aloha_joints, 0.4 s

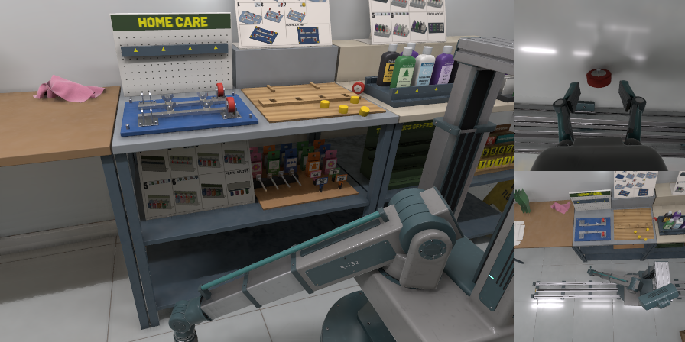R joints 21 55 138 138 0 -55 61, 617 -216 71, 0 0 -100, -99 -15 0, 65. Torso joints 227. Base. Camera 583 512 1202, -23 -84 -49, -97 25 1
[0.362, 0.967, 0.138, 0.138, -0.005, -0.966, 1.063, 0.68, 0.227, 0.000, 0.000, 0.000]

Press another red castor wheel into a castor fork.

[0.362, 0.959, 0.140, 0.140, -0.005, -0.959, 1.064, 0.68, 0.227, 0.000, 0.000, 0.000]
